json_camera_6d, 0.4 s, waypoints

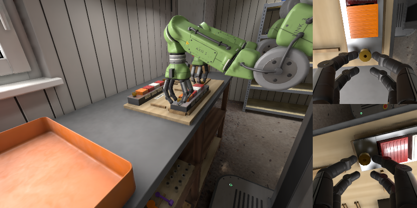R 248 -133 821, 6 91 40, -71 32 -62, 28, tips 19 -22 147, 18 22 147, -18 19 146, -18 -18 146. L 87 -16 580, 6 91 40, 78 21 -60, 26, tips 18 21 146, 18 -21 146, -18 -19 146, -18 19 146. Base. Camera 1152, -6 -91 -40
{"right": {"position": [0.248, -0.133, 0.821], "rotation": [0.698, 0.246, -0.672, -0.713, 0.324, -0.622], "gripper": 0.028, "thumb": [0.019, -0.022, 0.147], "index": [0.018, 0.022, 0.147], "middle": [-0.018, 0.019, 0.146], "ring": [-0.018, -0.018, 0.146]}, "left": {"position": [0.087, -0.016, 0.580], "rotation": [0.628, -0.345, 0.697, 0.776, 0.209, -0.595], "gripper": 0.026, "thumb": [0.018, 0.021, 0.146], "index": [0.018, -0.021, 0.146], "middle": [-0.018, -0.019, 0.146], "ring": [-0.018, 0.019, 0.146]}, "base": [0.000, 0.000, 0.000]}

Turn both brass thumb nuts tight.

{"right": {"position": [0.245, -0.132, 0.818], "rotation": [0.876, 0.140, -0.461, -0.477, 0.383, -0.791], "gripper": 0.028, "thumb": [0.019, -0.022, 0.147], "index": [0.018, 0.022, 0.147], "middle": [-0.018, 0.022, 0.147], "ring": [-0.018, -0.022, 0.147]}, "left": {"position": [0.092, -0.014, 0.578], "rotation": [0.372, -0.393, 0.841, 0.926, 0.096, -0.364], "gripper": 0.027, "thumb": [0.018, 0.021, 0.146], "index": [0.018, -0.022, 0.146], "middle": [-0.018, -0.022, 0.147], "ring": [-0.018, 0.021, 0.146]}, "base": [0.000, 0.000, 0.000]}
